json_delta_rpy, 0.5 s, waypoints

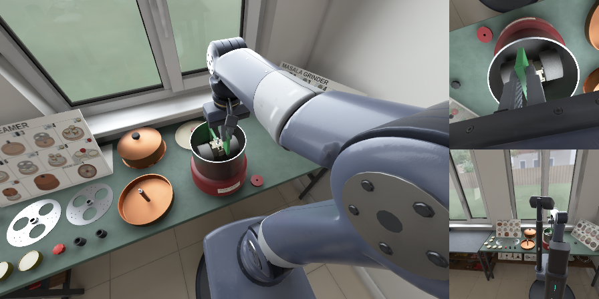R 353 47 326, 0 1 -100, -15 99 1, 9. Base. Camera 13 136 719, 59 -15 -79, -24 -97 0

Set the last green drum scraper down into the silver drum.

{"arm": {"position": {"x": 5.8, "y": 1.3, "z": -69.1}, "rotation": {"roll": 0.0, "pitch": -0.2, "yaw": 0.0}, "grip": 0.00}, "base": {"forward": 0.0, "left": -0.1, "turn_left": 0.0}}
